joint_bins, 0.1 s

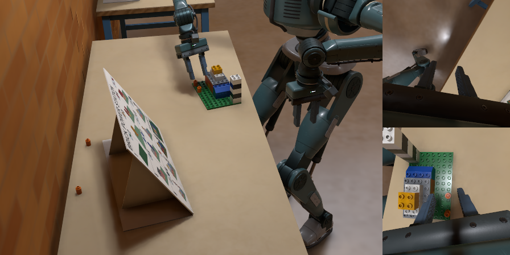R joints 95 59 -116 124 -89 48 -26, 363 -151 82, 3 42 -91, 100 -6 0, 44. L joints 120 81 -121 116 -86 87 -74, 371 379 168, 0 0 -100, 95 -31 0, 39. Torso joints 332. Base. Camera 1269 1173 977, -45 -69 -58, -82 57 -4

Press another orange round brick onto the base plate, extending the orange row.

128 128 128 128 128 128 128 103 128 128 128 128 128 128 128 91 128 131 134 128
